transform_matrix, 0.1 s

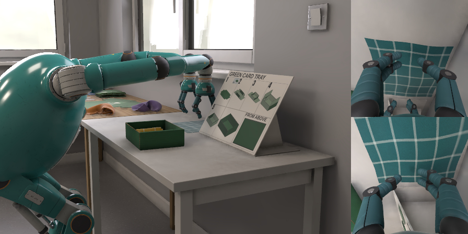R 693 -72 66, -1 -3 -100, 100 2 -1, 33, tips 0 -26 146, 12 25 147, -12 25 147. L 693 102 66, 0 0 -100, 99 10 0, 33, tips 0 26 146, 12 -24 147, -12 -24 147. Base. Camera -93 -1705 365, 36 92 -17, 93 -37 -1
right matrix: -0.019 1.000 -0.011 0.693 0.999 0.019 -0.032 -0.072 -0.032 -0.012 -0.999 0.066; gripper: 0.033; thumb: 0.000 -0.026 0.146; index: 0.012 0.025 0.147; middle: -0.012 0.025 0.147
left matrix: -0.105 0.994 -0.002 0.693 0.994 0.105 0.004 0.102 0.005 -0.001 -1.000 0.066; gripper: 0.033; thumb: 0.000 0.026 0.146; index: 0.012 -0.024 0.147; middle: -0.012 -0.024 0.147
base: 0.000 0.000 0.000

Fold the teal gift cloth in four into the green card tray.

right matrix: -0.002 1.000 -0.006 0.699 0.999 0.002 -0.035 -0.072 -0.035 -0.006 -0.999 0.062
left matrix: -0.131 0.991 0.006 0.696 0.991 0.131 0.001 0.102 0.000 0.006 -1.000 0.062; index: 0.012 -0.023 0.147
